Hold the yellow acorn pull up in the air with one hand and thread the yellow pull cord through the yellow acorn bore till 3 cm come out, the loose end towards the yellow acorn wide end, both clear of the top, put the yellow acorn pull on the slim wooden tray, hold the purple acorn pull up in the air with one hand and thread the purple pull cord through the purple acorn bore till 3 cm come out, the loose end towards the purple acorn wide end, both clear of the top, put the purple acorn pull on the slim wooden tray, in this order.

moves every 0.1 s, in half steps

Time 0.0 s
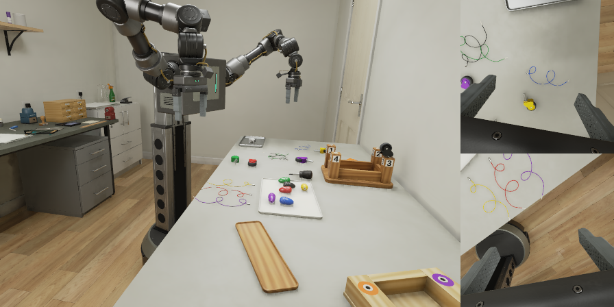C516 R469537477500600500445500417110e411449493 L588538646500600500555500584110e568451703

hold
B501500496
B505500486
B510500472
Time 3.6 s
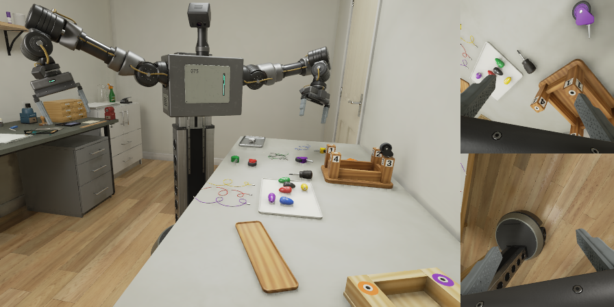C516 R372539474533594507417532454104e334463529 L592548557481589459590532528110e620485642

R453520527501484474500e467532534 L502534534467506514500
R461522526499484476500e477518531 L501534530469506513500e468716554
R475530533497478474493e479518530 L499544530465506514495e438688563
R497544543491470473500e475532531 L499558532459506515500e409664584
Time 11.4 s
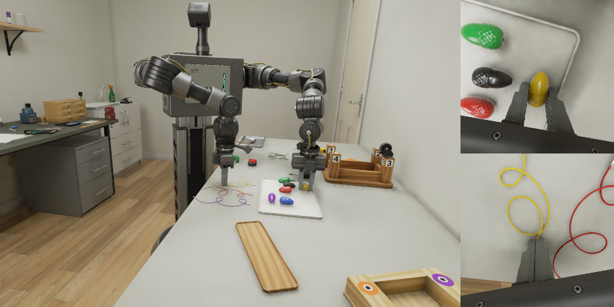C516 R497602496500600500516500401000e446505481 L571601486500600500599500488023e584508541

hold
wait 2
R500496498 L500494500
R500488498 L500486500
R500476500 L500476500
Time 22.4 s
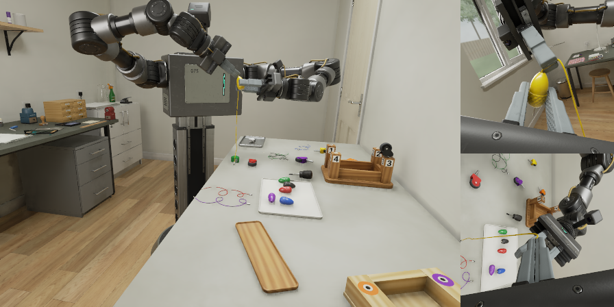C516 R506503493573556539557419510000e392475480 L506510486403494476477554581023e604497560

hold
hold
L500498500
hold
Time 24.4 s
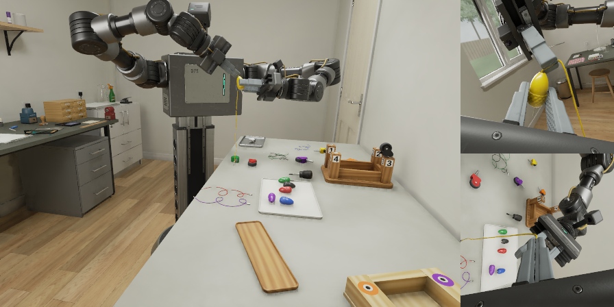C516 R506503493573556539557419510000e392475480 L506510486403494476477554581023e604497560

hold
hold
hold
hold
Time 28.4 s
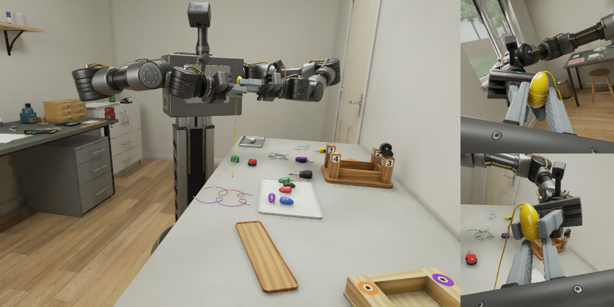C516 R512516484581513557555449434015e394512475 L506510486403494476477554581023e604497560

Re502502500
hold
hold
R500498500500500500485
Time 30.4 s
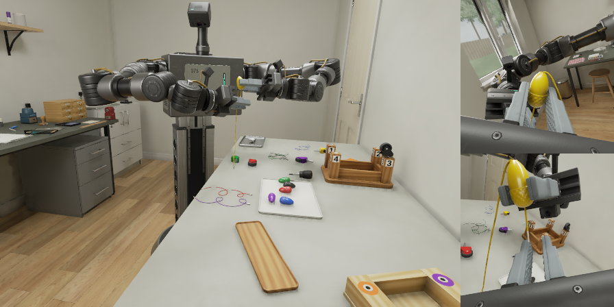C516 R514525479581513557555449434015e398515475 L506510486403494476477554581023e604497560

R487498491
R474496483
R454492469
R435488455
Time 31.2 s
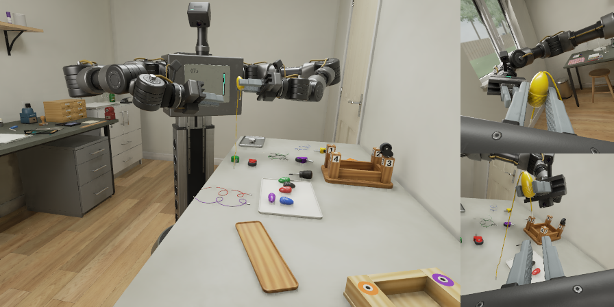C516 R492521463581513557555449434015e386510477 L506510486403494476477554581023e604497560

R474494481
hold
hold
R500500502
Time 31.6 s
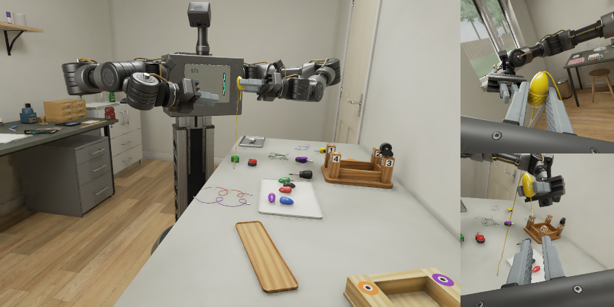C516 R490521462581513557555449434015e385508477 L506510486403494476477554581023e604497560

hold
hold
hold
hold
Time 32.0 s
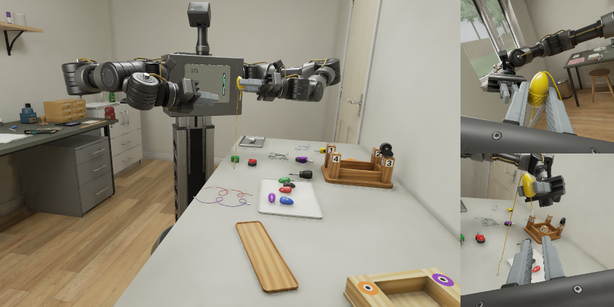C516 R490521462581513557555449434015e385508477 L506510486403494476477554581023e604497560

R514496515
R528490533
R548482557
R562476572
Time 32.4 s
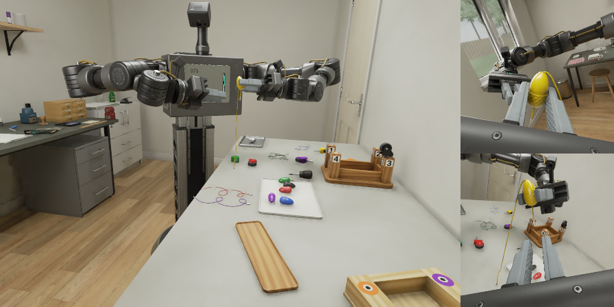C516 R497518470581513557555449434015e386510477 L506510486403494476477554581023e604497560

R566476573
R562482566e524502495
R550490549e522502498
R538500534
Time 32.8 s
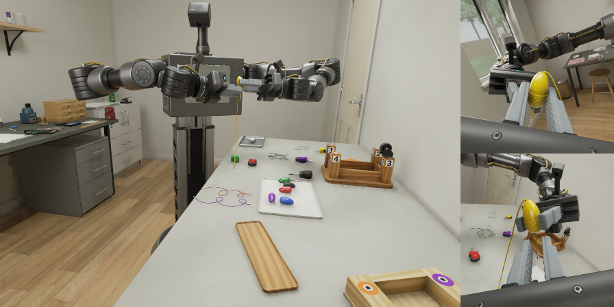C516 R508516482581513557555449434015e391511476 L506510486403494476477554581023e604497560

R528502521
R520502514
hold
hold
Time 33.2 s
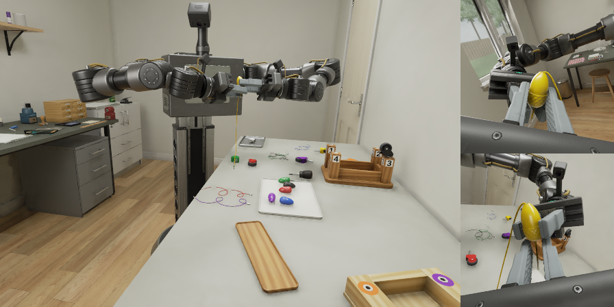C516 R512516484581513557555449434015e394512475 L506510486403494476477554581023e604497560

hold
R500500500500500500485
hold
hold
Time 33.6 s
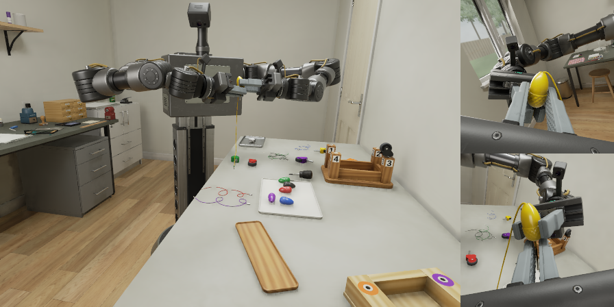C516 R512516484581513557555449434001e394512475 L506510486403494476477554581023e604497560

hold
hold
hold
R500502500
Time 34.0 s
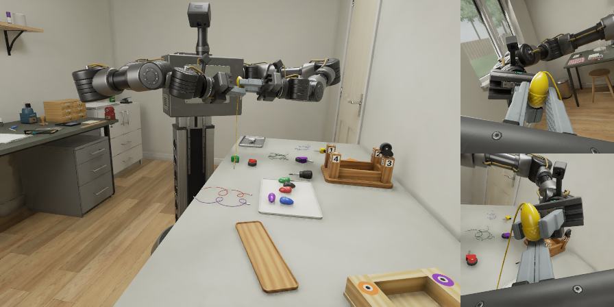C516 R512516484581513557555449434000e394512475 L506510486403494476477554581023e604497560

R502504498
R501510494
R503516492
R503516492
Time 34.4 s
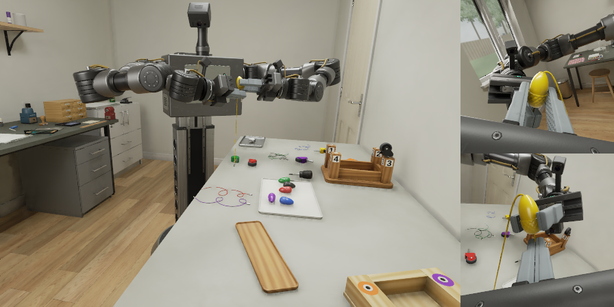C516 R512518483581513557555449434000e395513475 L506510486403494476477554581023e604497560

R503512494
R502508496498500500515
R502504498
hold
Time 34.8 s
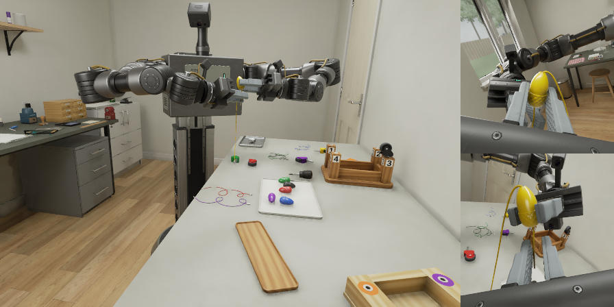C516 R513520482581514557555448434015e396513475 L506510486403494476477554581023e604497560

hold
R494500497
R483498490
R465494478
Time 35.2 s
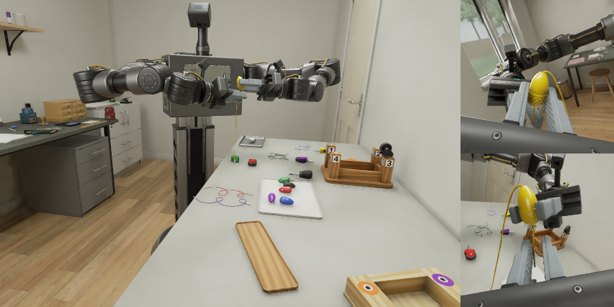C516 R511520481581514557555448434015e395513475 L506510486403494476477554581023e604497560

R446490464
R426488450
R415486441
R417484443
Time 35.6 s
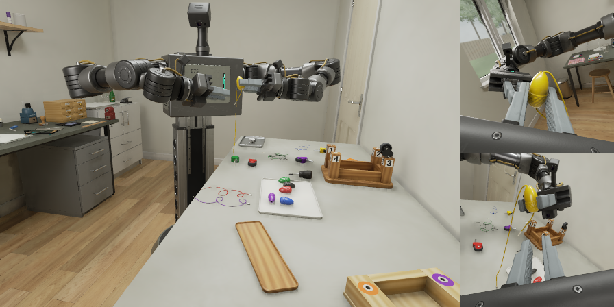C516 R496517470581514557555448434015e386510477 L506510486403494476477554581023e604497560

R435488455
R459492472500500500500
hold
R496500496
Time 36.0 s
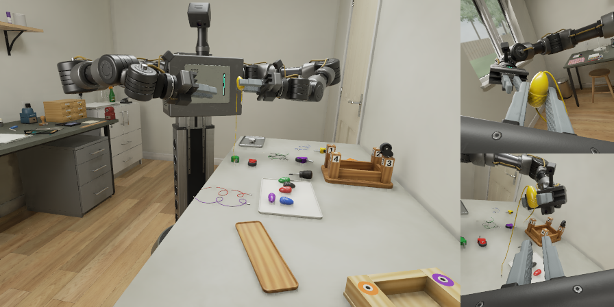C516 R488516465581513557555448434015e382507478 L506510486403494476477554581023e604497560

R500500500
hold
hold
hold
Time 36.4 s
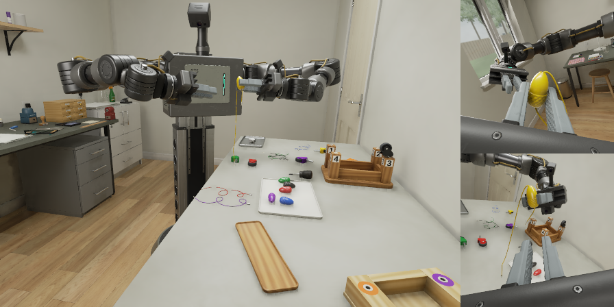C516 R488516465581513557555448434015e382507478 L506510486403494476477554581023e604497560

hold
hold
hold
hold
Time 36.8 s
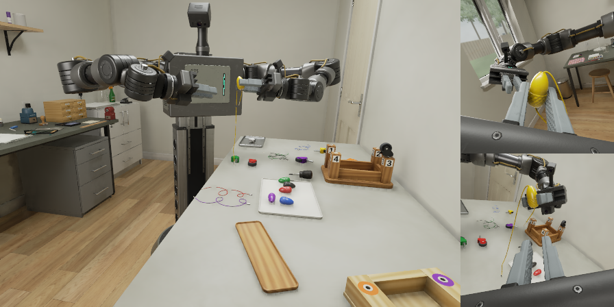C516 R488516465581513557555448434015e382507478 L506510486403494476477554581023e604497560

hold
hold
hold
hold
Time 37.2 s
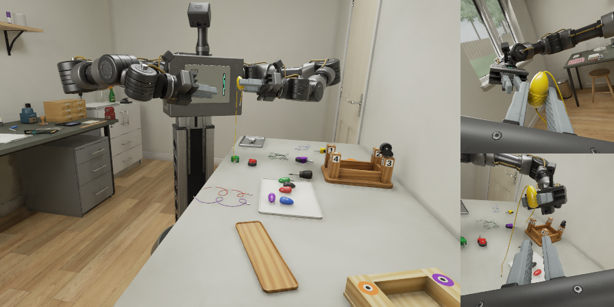C516 R488516465581513557555448434015e382507478 L506510486403494476477554581023e604497560

hold
hold
hold
hold
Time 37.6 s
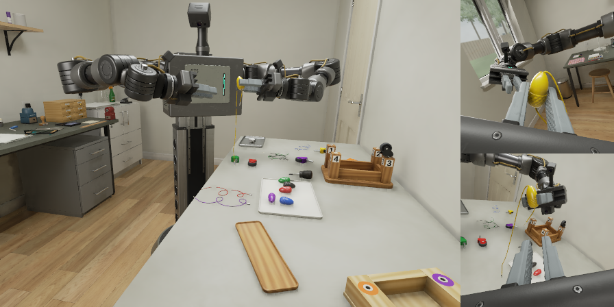C516 R488516465581513557555448434015e382507478 L506510486403494476477554581023e604497560

hold
hold
hold
hold
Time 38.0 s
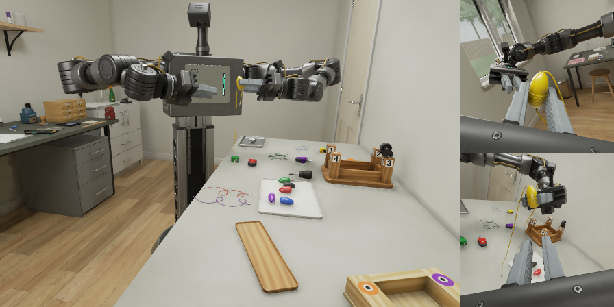C516 R488516465581513557555448434015e382507478 L506510486403494476477554581023e604497560

hold
hold
B498500497
B491500487
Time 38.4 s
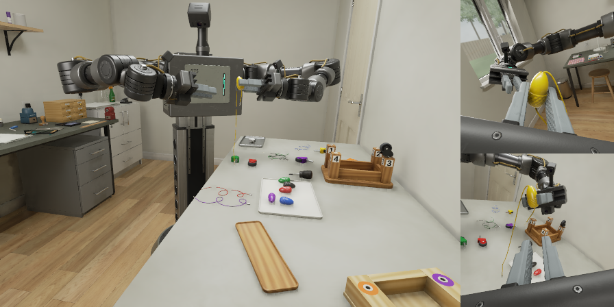C516 R487516465581513556554449434015e381507478 L505510486403494477477554581023e603497559

B480500473
R493496505 L493496505 B470501459
L489494508 B462502448
R493496505 B455502438
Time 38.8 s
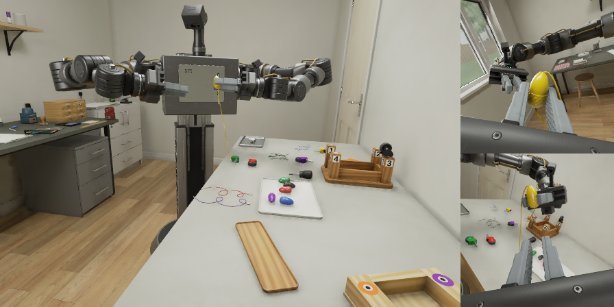C516 R462516476588513545545448427015e362507500 L483510494401494490489554584023e592497554

B451503433
R501500502 L502500501 B448503428
B448503427
B448503428
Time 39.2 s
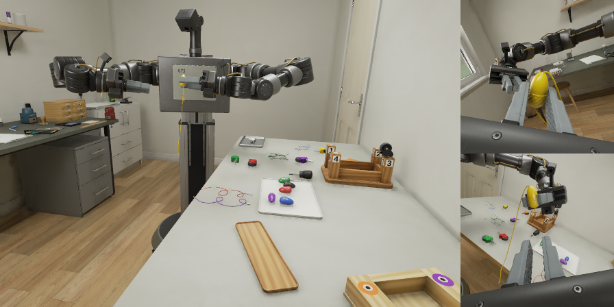C516 R427516501596513525528448419015e335507544 L452510514401494511507554584023e572497549

B452503432
B458502442
R505500497 B466502453
B475501465
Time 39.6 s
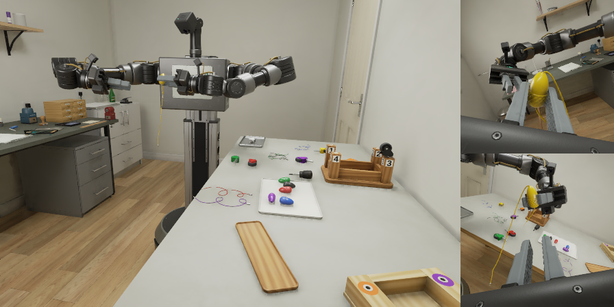C516 R404516525599513508514448416015e320507586 L430509534404494528520554582023e554497548

L505502497 B486501481
R505502494 B497500494
R507502492 L505502494 B508500499
B519500498
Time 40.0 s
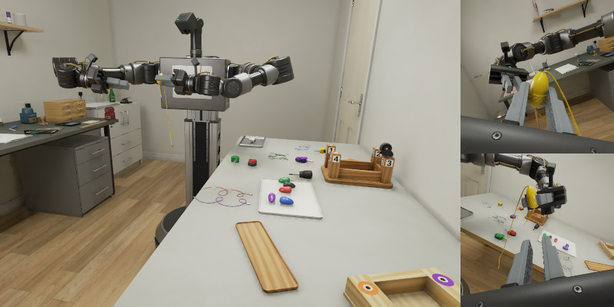C516 R404515526599514507513448415015e319507592 L430509534404494529521554582023e551497548

B529500497
B539500497
B548500497
B554500498
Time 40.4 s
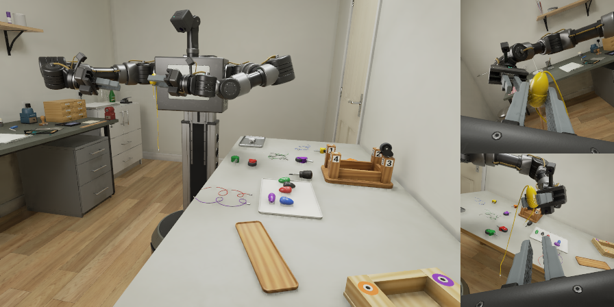C516 R400516508599513507513448415015e316507576 L426509517405494529522554581023e548497532

B560500499
B565500499
B569500499
L499502496 B569500500
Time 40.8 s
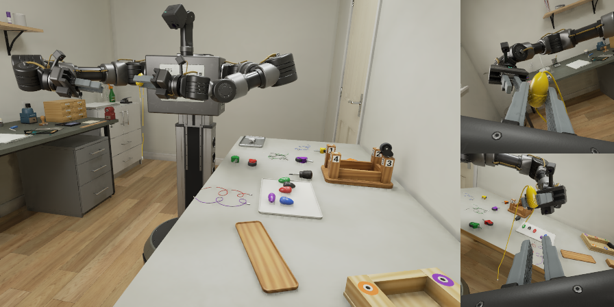C516 R396516480599513507513448415015e312507550 L422510489405494529522554582023e544497505

B568500500
B566500501
R501500502 B560500501
B554500500
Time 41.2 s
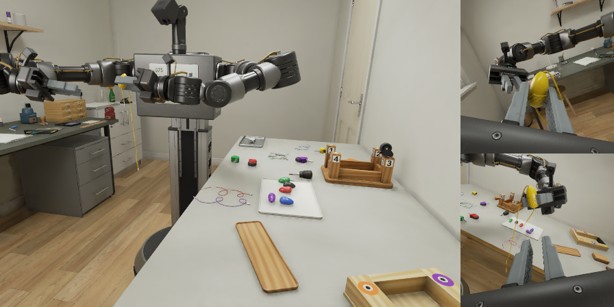C516 R392516453599513507513449415015e308507522 L418510461405494529522553582023e540497478

B547500500
B539500500
B529500500
B518500500
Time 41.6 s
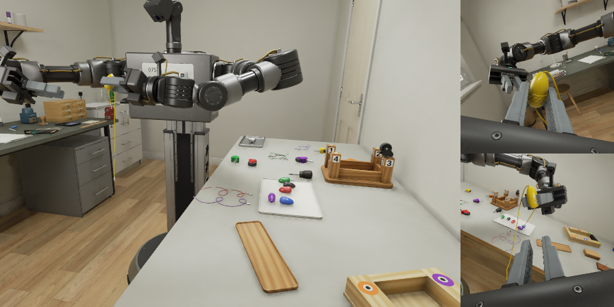C516 R390516437599513507513449415015e305507505 L416510446405494529522553582023e538497461

B508500502
B506500508
B511500520
L503502498500498500500 B521501534
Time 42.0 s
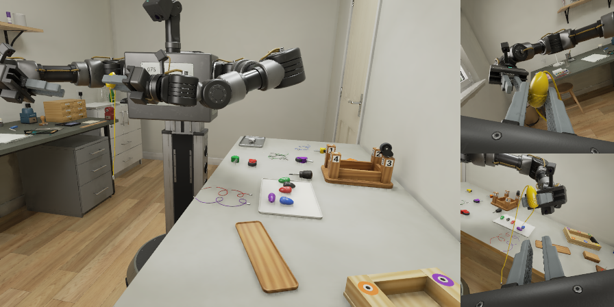C516 R394515434599513510516448416015e306507498 L420509443403495526519554582023e540497459

R505506489 L505506489 B530501547
B536502555
R505502497 L505500497 B542502563
B546503570
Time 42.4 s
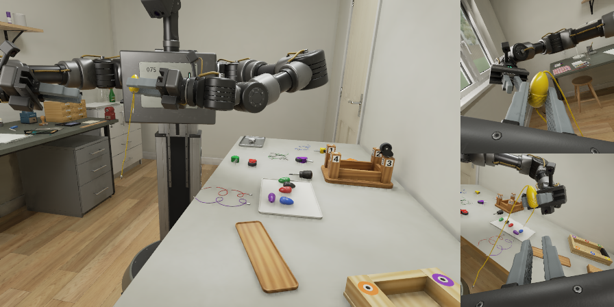C516 R419516410595513527530448420015e320507462 L442510424400494508504554584023e557497461

R504498500 B548503574
B549504576
B549503574
B545503568
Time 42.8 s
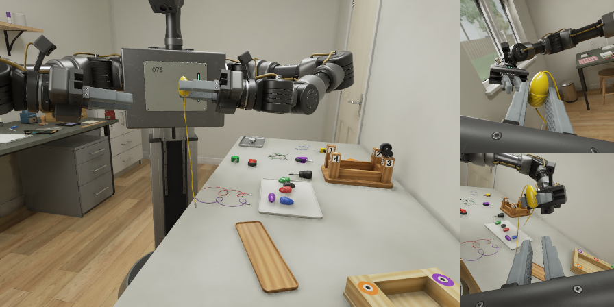C516 R456516387587513548547449428015e348507416 L476510406401494486485554583023e578497469

B540503561
R495496507 B534502554
R497496505500500500500 L499498504 B527502540
B518501527
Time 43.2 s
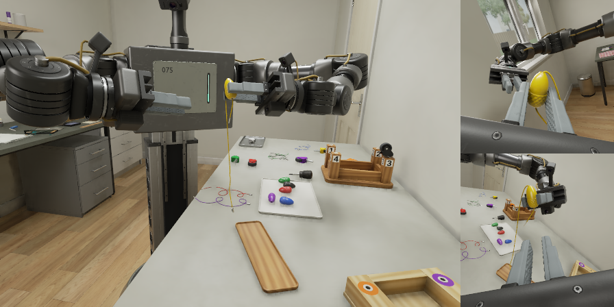C516 R482516378579513560558449436015e373507388 L499510399404494471473554580023e592497477

L494498502 B510501514
R492498502 L490496503
hold
L496498502
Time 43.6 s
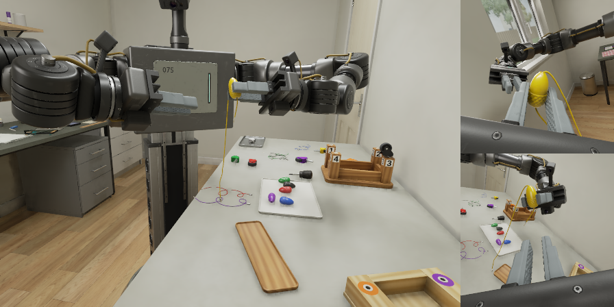C516 R483516377578513561558449437015e377507384 L499509399405495470472554580023e594497477

hold
hold
R500500500
hold
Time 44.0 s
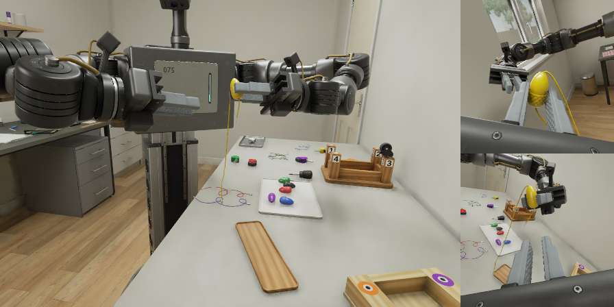C516 R484516377578513561558449437015e377507384 L501510399405494470472554580023e594497478

hold
hold
hold
hold
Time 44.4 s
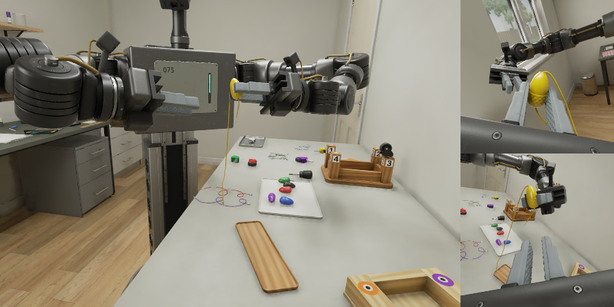C516 R484516377578513561558449437015e377507384 L501510399405494470472554580023e594497478

hold
hold
hold
hold
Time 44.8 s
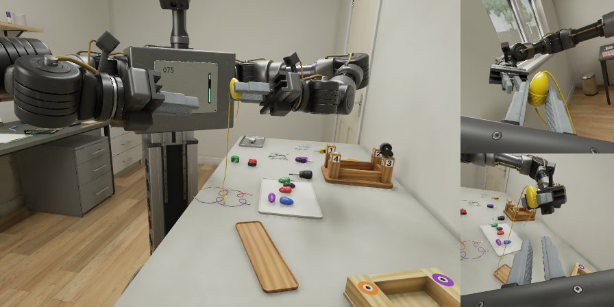C516 R484516377578513561558449437015e377507384 L500510399405494470472554579023e594497478

hold
hold
hold
hold
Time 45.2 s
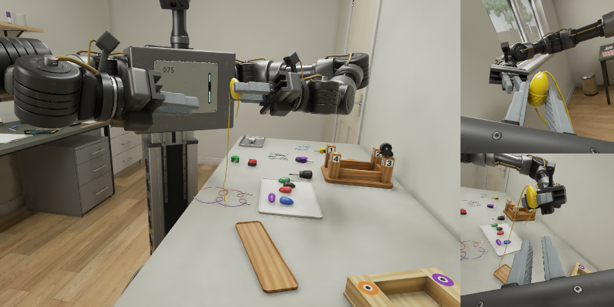C516 R484516377578513561558449437015e377507384 L500510399405494470472554579023e594497478

hold
hold
hold
hold
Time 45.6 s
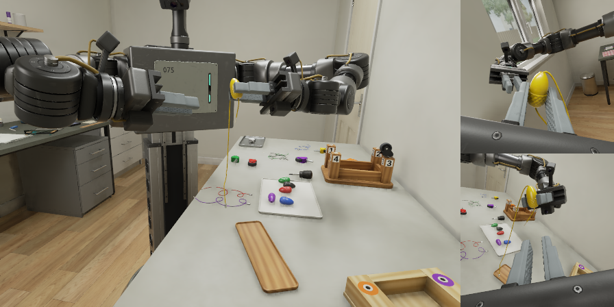C516 R484516377578513561558449437015e377507384 L500510399405494470472554580023e594497478

hold
hold
hold
hold
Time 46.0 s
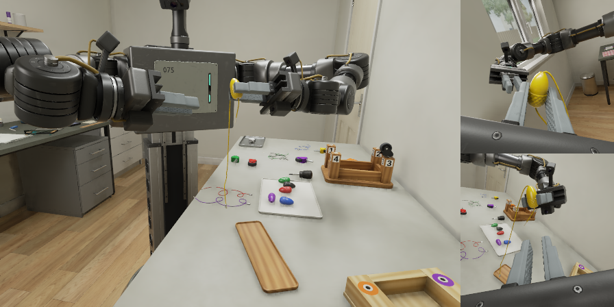C516 R484516377578513561558449437015e377507384 L500510399405494470472554580023e594497478

hold
hold
hold
hold
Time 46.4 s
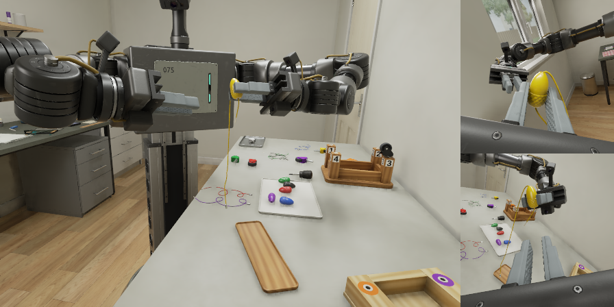C516 R484516377578513561558449437015e377507384 L500510399405494470472554580023e594497478

R498502504500500504500 L500500496502496500500
R496506506500502508500 L500500492504494498500
R493510510501502512500 L497498484506488498500
R491514515499504516500 L495498478508484498500
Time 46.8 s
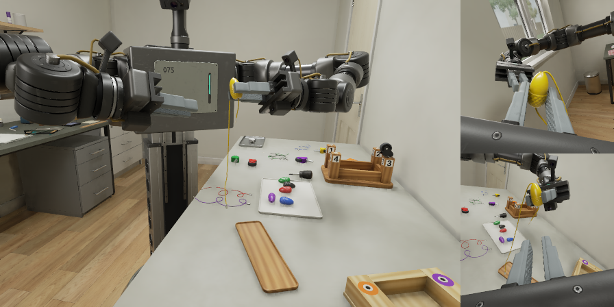C516 R483517378578518560561452436015e376506385 L500510396407496464468552579023e594496478

R487520519499504522500 L494500472512480497500
R483526523500506528500 L496500466514474497500
R481528527500508534500 L494500460518468495500
R478532531498510538500 L491500454520464497500
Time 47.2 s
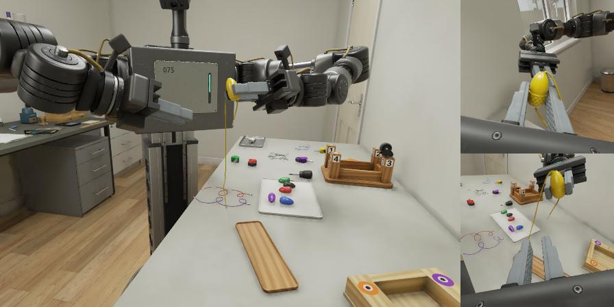C516 R480523383575534557566465433015e372502386 L499510389415503448454544577023e593492477

R474538534498512542500 L491502446524460497500
R470542536499514546500 L493506440526456499500
R468544540497518550500 L490506434528452498500e458448466
R468546542497520552500 L490508434530450500500
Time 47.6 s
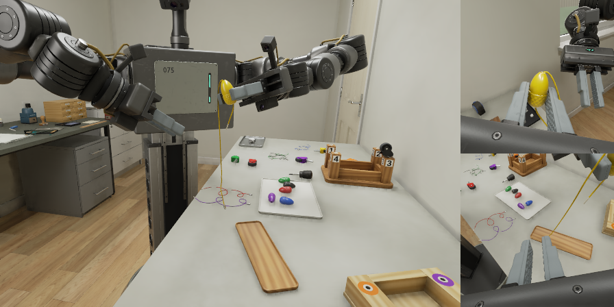C516 R474531391566558548566486426015e369496387 L497511377434516426432531567023e587485472

R466546544495522552500 L490510434530448502500
R464546542495522550500 L490512434528448504500
R464544540493524548500e514462501 L490516434528450506500
R466544540491528547500 L491522438529450508500
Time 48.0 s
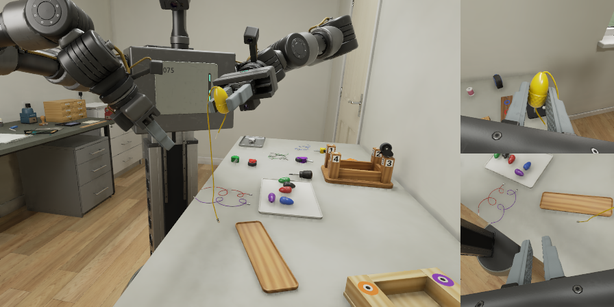C516 R466541399549580535554504416015e370490388 L495514363462530413412516544023e573475462

R466542540489530547500 L495530448525454509500
R464542542486530545500 L498538460523456509500
R466540540486530543500 L504548470522460507500
R468538538486530539500e556454497 L507556480520464507500e434506466
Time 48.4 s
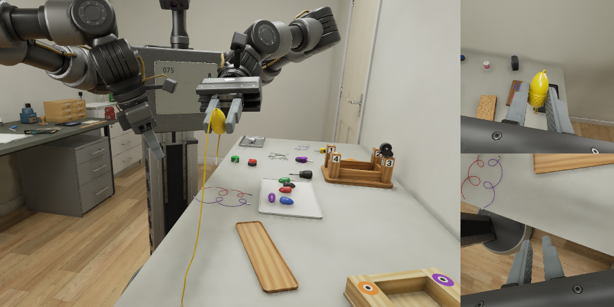C516 R459549407528594518532509406015e377483387 L495522356485543411402506519023e557473453

R470534532486528535500e560446503 L514564491518468507500e450514471
R472528530486524531500e562442507 L518572503516472505500e463524476
R475524527489522527500e563448509 L523580515514476503500e479532483
R479520523491520523500e559460509 L527584524512480503500
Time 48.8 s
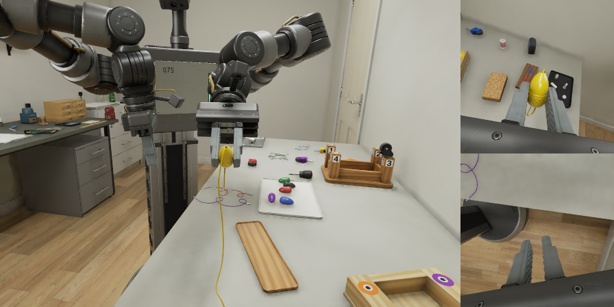C516 R454555413510599506514505401015e389473388 L499537357500552414400501501023e550477448

R483518519491516519500e552470507 L532590536512484503500
R487514517493512514500e546476507 L536594542514488501500
R489510513495508510500e537478510 L541594548516490501500
R492506508496506508500e527480509 L539588550518490501500
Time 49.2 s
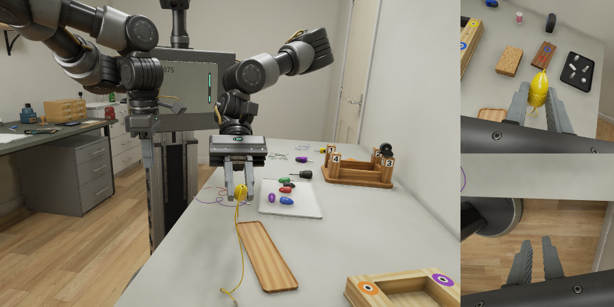C516 R451558416501600500506500400015e398467389 L507556365506560420400500492023e553486447

L539586550522490501500
L537584546526490503500
L534580542530490504500
L534576540532492504500
